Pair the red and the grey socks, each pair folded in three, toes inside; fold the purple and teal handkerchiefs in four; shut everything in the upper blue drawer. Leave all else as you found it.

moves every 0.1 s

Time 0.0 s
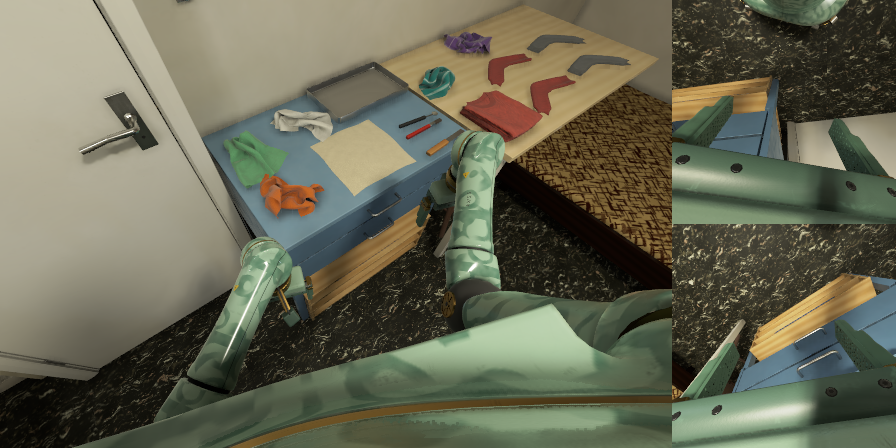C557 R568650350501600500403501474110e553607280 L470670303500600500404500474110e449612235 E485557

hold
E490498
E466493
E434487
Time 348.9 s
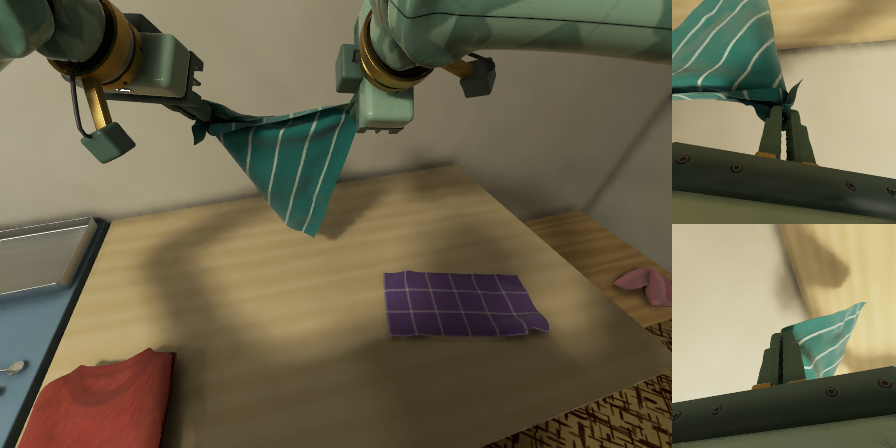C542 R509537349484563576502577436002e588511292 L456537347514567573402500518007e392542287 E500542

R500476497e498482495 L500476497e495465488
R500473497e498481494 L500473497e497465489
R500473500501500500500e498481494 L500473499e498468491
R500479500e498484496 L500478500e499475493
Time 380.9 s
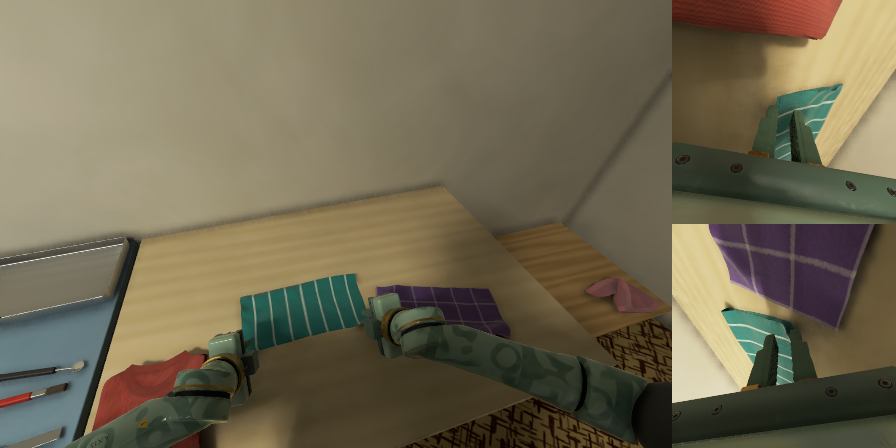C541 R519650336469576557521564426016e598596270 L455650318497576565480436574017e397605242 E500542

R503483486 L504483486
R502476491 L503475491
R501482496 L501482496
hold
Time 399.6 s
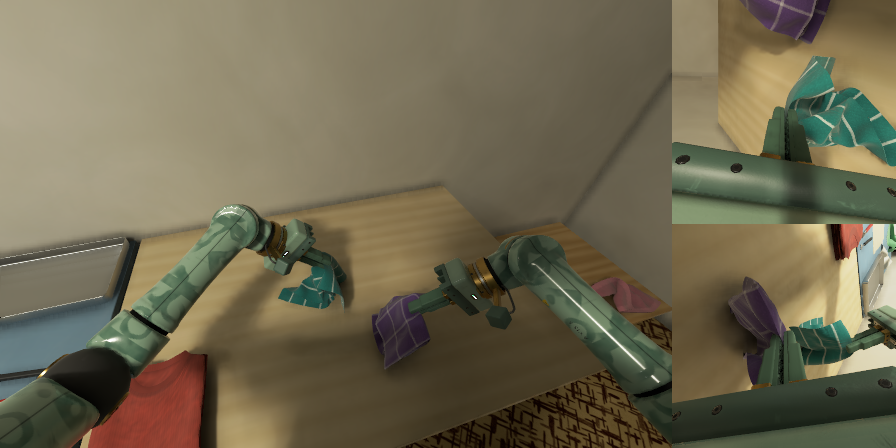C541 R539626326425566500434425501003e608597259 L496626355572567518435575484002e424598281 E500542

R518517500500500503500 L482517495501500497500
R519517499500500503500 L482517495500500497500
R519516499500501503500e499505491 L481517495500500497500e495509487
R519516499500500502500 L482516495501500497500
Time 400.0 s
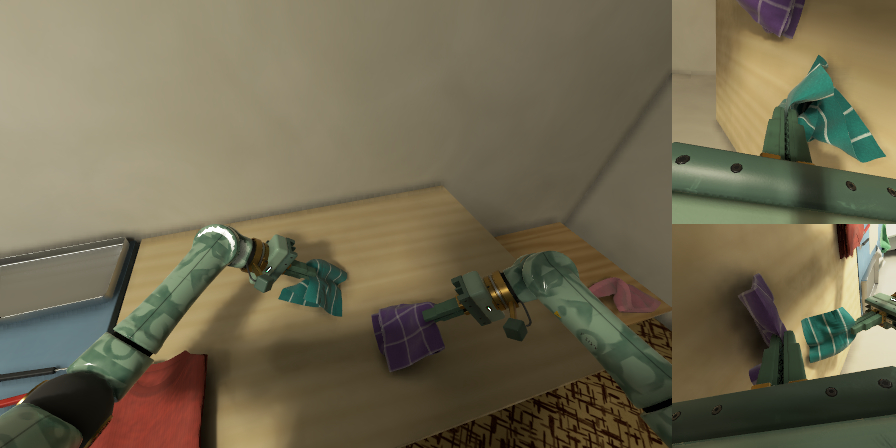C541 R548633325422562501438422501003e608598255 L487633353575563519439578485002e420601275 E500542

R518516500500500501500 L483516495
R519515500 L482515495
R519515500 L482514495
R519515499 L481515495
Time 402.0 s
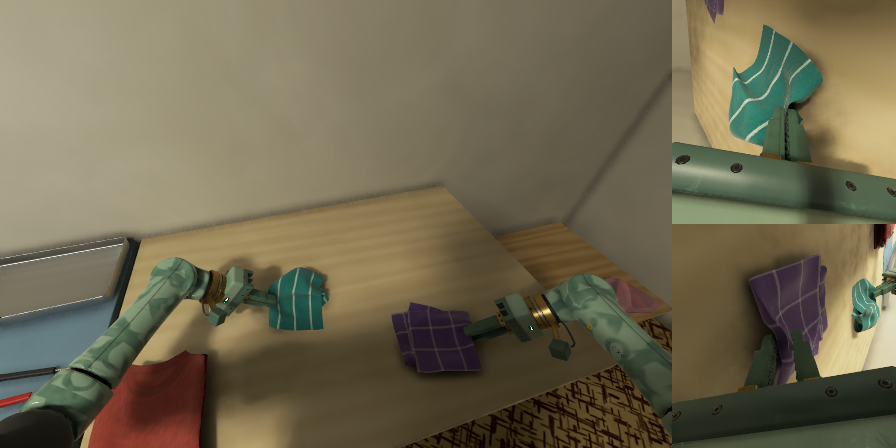C541 R574650325424564501436424500020e610597255 L464650347574564519438577485002e412604266 E500542

R514499499
R515498500500500500503
R515498500
R514498500
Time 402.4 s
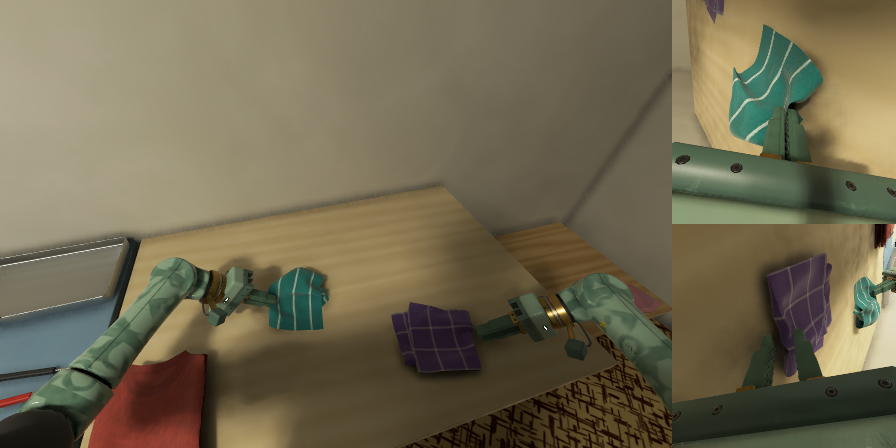C541 R581649325423564501436423500023e611595256 L464650347574564519438577485002e412604266 E500542

R508491500500500495500
R502483500500500490505
R499479499500499489500
R499478499500499489500
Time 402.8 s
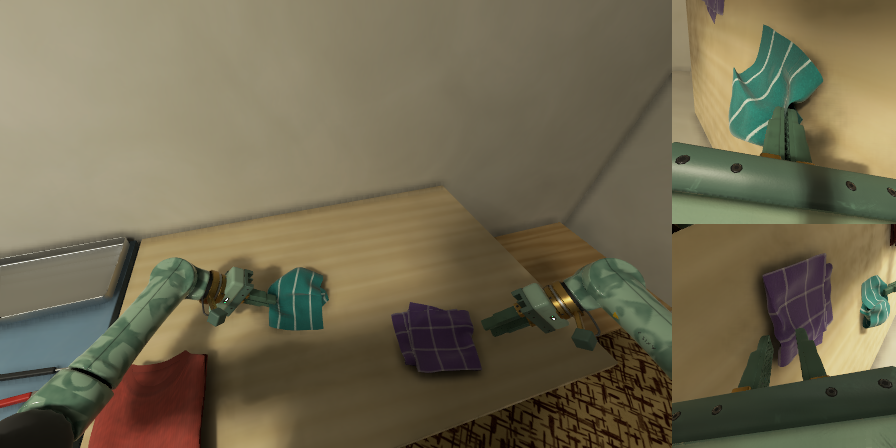C541 R582642325433574500426433500028e616591254 L464650347574564519438577485002e412604266 E500542

R499478499501500489500
R497480499501500489503e508491498
R490485500502498488500
R482490502503496488500
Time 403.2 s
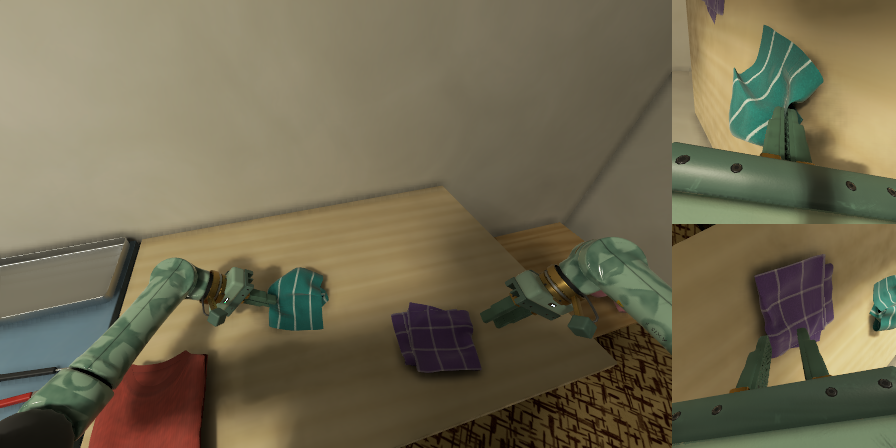C541 R579635326448585502415448497031e620587253 L464651347574564519438577485002e412604266 E500542

R478493502503495488500
R478492502503495487500
R479492501503495487500
R478493501503495487503
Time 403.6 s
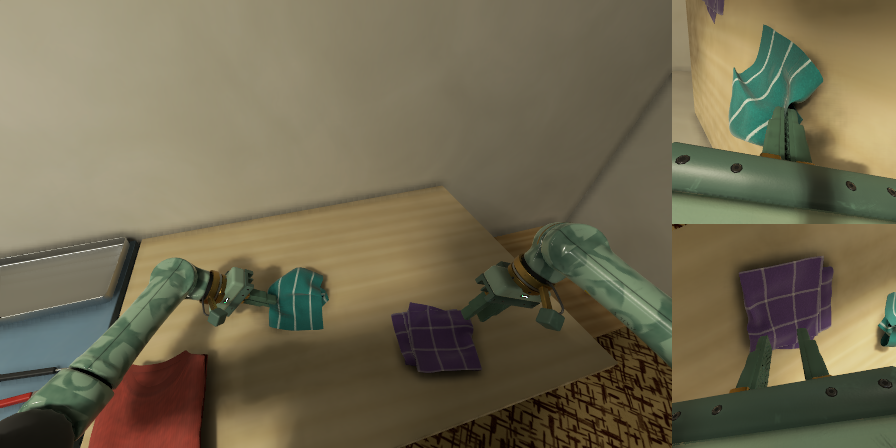C541 R569632326466594502407466489031e618587258 L464651347574564519438577485002e412604266 E500542

R478493501503495487500
R478492502503495488500
R478492502503495488500
R479492502503495487500
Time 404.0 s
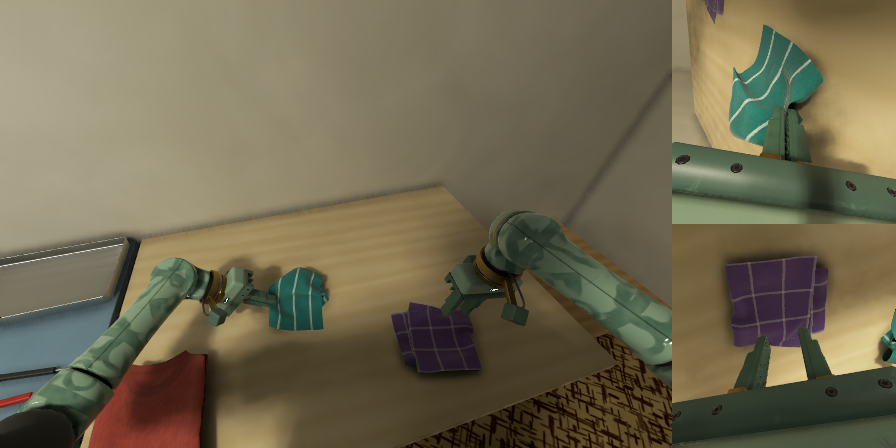C541 R560629327484599505403485480034e613586267 L464651347574564519438577485002e412604266 E500542

R478492502503495487500
R480492502503496488500e481500521
R488495501502498493500
R496498500501499498500
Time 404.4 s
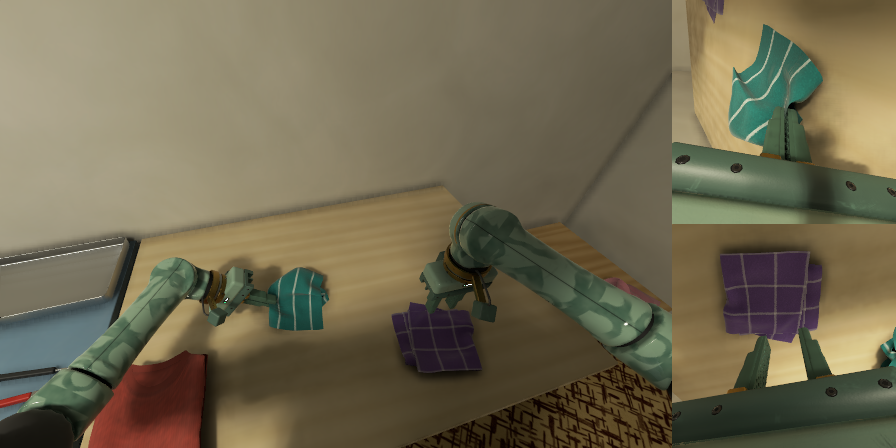C541 R553626328498600508403500476034e606585275 L464650347574564519438577485002e412604266 E500542

hold
hold
R496495500505498502500 L502488500499500503500
R492491500510495505500 L504476501498500507500
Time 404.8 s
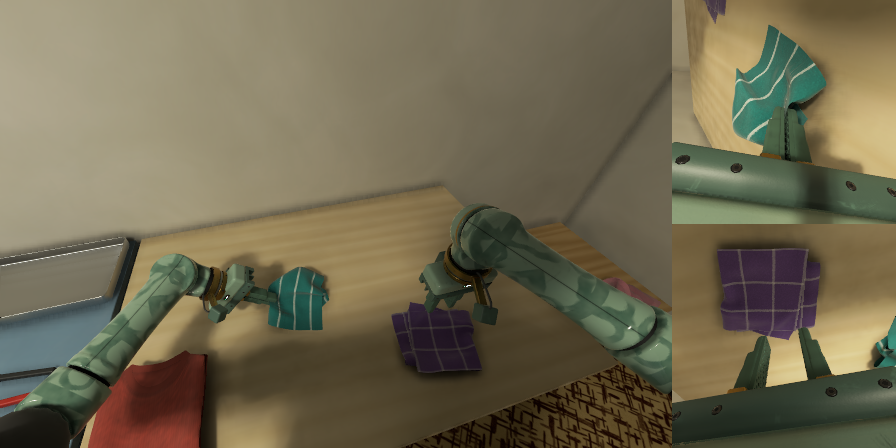C541 R552625328495599513404499473034e606586274 L465647347572567518435574484002e411603266 E500542

R490489500512494506500 L504472500498500509500
R490489501512494505500 L504472500498500508500
R490489501512493505500 L504472501498500508500
R490489501512493506500 L504472501498501508500
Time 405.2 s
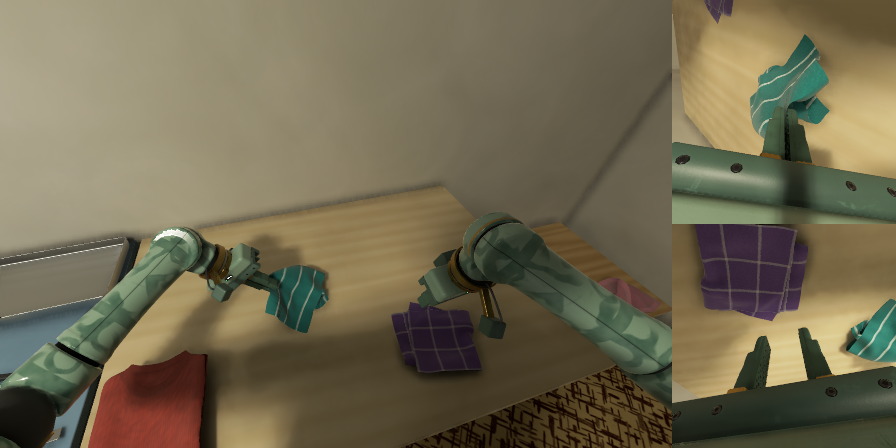C541 R547620329485594530407497463034e609589269 L467635348563576516426565481002e407598270 E500542

R490488500512494506500 L504472500497501508500
R490488500512494506497 L504472500497500508500
R489488501512494506500 L504474502499500510500
R489489500512494506500 L505477504499500513500
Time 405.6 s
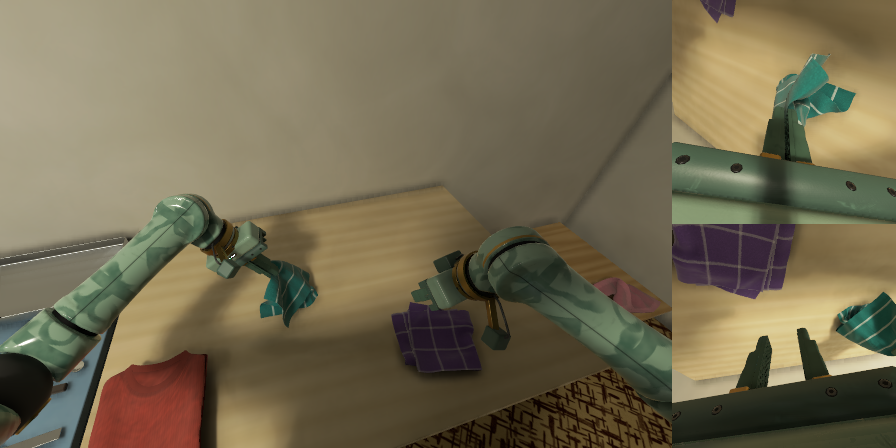C541 R543615329474586545411497454031e610591263 L468623349551585514417553480002e405591278 E500542

R490488500512494505500 L505478505499499514500
R490488500512494505500 L505477505500499514500e511482521
R490488500512494506500 L505477505500499513500
R489488500512494507500 L505477505499499513500
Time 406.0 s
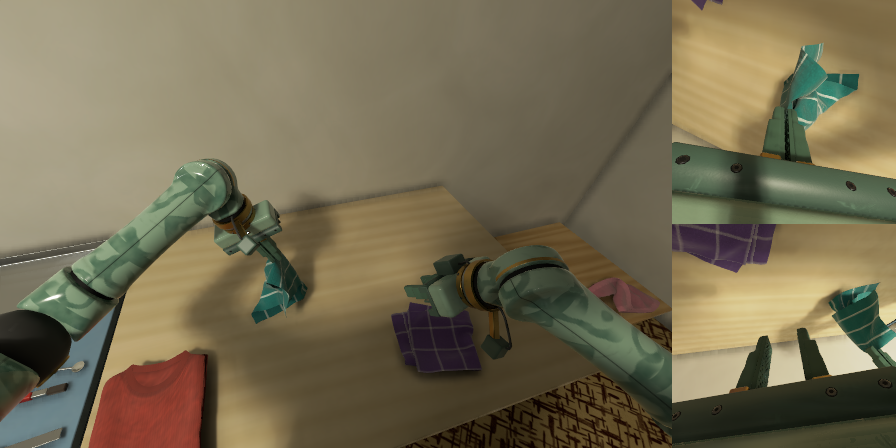C541 R538610330463574556416499445031e612594257 L471614351532594515409535478002e410583287 E500542

R487493500512494508500 L504477505499500514500
R484498500511495509500 L504477505499500514500
R483500499511496509500 L504477504500499514500
R483500499511496510500 L504476504500499514500
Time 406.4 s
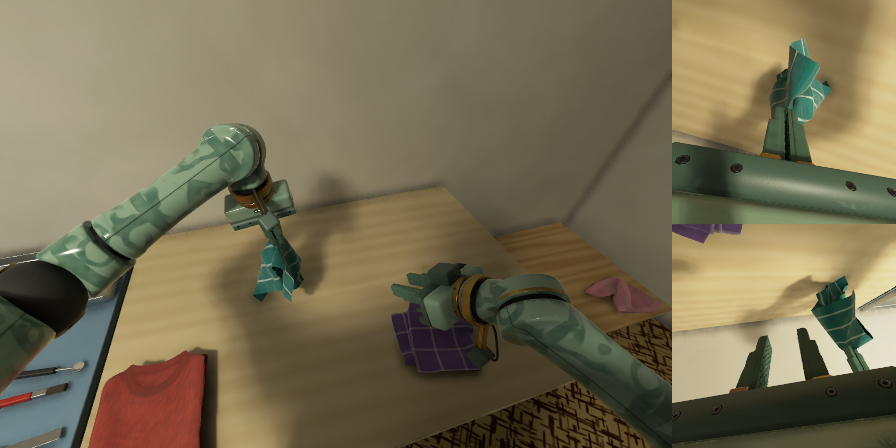C541 R531609330450558564421498439031e611598250 L472604353511598514404514477002e416572296 E500542

R483500499510496510500 L505476504499499513500
R484500499510496510500 L504475505500499512500
R484500498511495510500 L502474503502499508500
R484499498511495509500 L500472500503500504500
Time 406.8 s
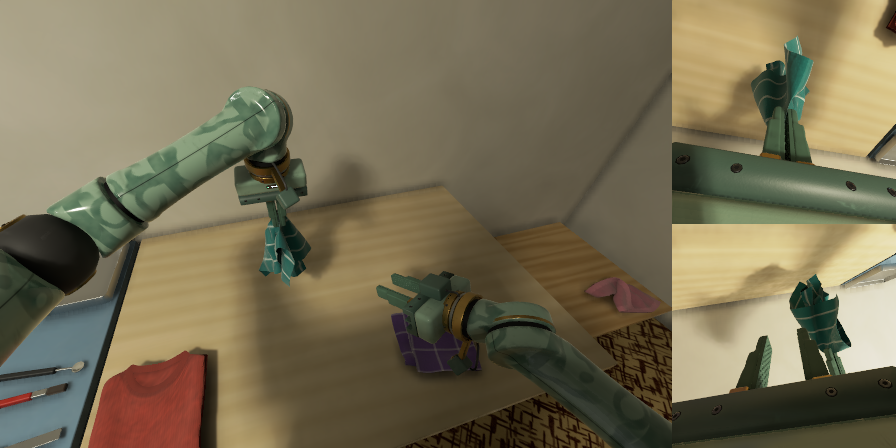C541 R524609329438539568426497433031e609602243 L474592355496599516403500475002e422560302 E500542

R483499498511496509500 L499471499503500502500e500483504
R483499498511496510500 L500471500504500501500
R484499498510495510500 L501472500504500501500
R485499498510495510500 L500472499504500501500
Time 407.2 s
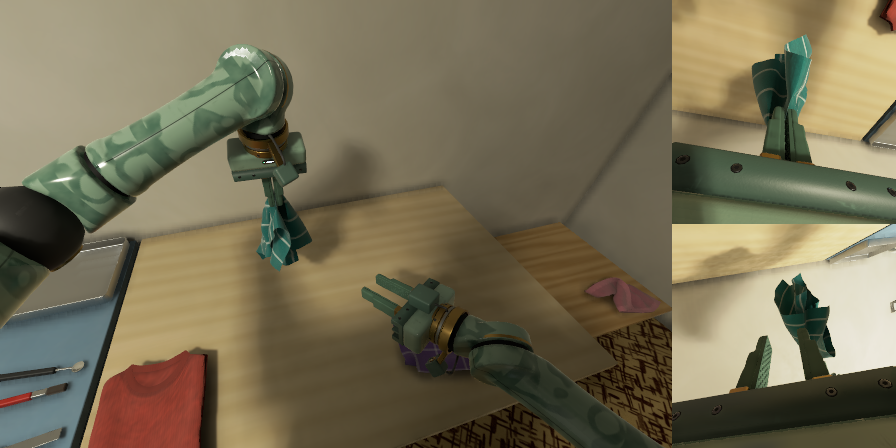C541 R517609329429519567431498428031e606604240 L474580355494598521403500475002e421552304 E500542

R484499498511496510500 L499472499504500501500
R485499498510496509500 L499473499503500501500
R491499498506497506500 L500483500
hold
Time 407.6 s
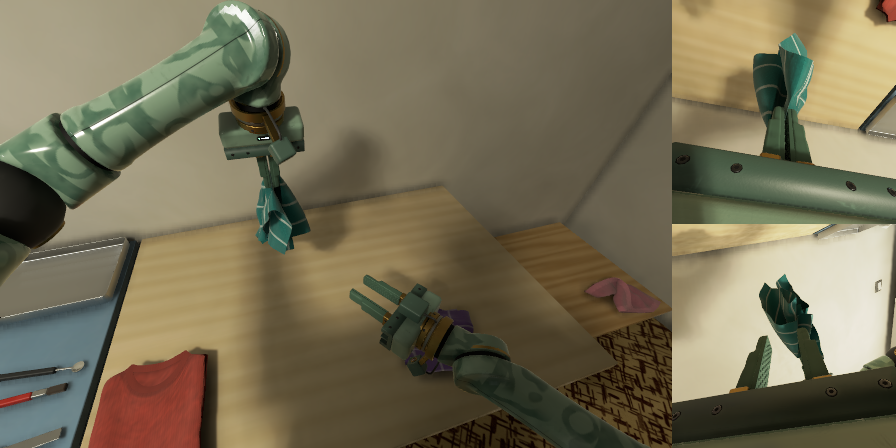C541 R512609328424503565435500424031e605605242 L474571355494597525403500475002e421544304 E500542

hold
hold
hold
hold
